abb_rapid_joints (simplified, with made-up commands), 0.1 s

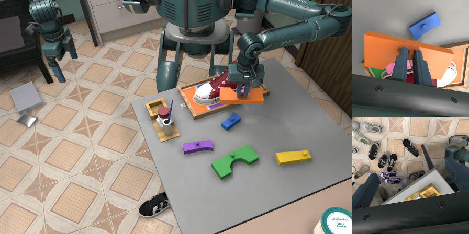R joints 119 62 -102 95 -75 102 -61, 449 -351 981, 0 0 -100, -100 -7 0, 110. L joints 98 60 -95 122 95 -90 -111, 379 233 862, 0 0 -100, 13 -99 0, 11. Torso joints 271. Base. Camera 1136 192 1647, -61 -17 -77, -19 98 -6
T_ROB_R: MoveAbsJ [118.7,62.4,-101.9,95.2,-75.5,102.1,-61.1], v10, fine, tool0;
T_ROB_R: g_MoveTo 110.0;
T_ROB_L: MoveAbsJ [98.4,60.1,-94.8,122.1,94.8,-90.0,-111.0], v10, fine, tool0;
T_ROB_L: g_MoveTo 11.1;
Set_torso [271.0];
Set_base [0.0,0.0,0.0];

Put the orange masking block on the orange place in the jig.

T_ROB_L: MoveAbsJ [98.9,53.0,-93.9,123.2,96.2,-89.9,-120.8], v300, fine, tool0;
T_ROB_L: g_MoveTo 0.0;
